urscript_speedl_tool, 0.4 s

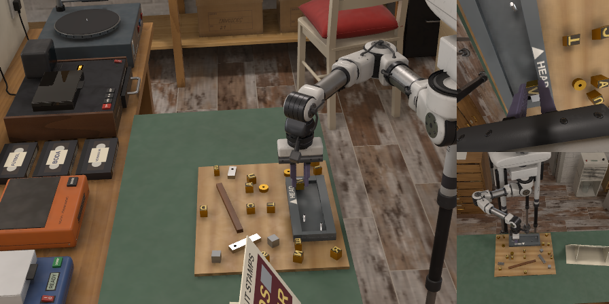R 128 1094 1515, 0 100 0, -100 0 -1, 20. Base. Camera 1150, -3 55 84, 100 5 0

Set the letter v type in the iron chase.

speedl(in_tool([-0.007, 0.005, 0.020, 0.00, 0.00, 0.00]), a=5)
rq_move(254)
set_base([0.000, 0.000, 0.000])
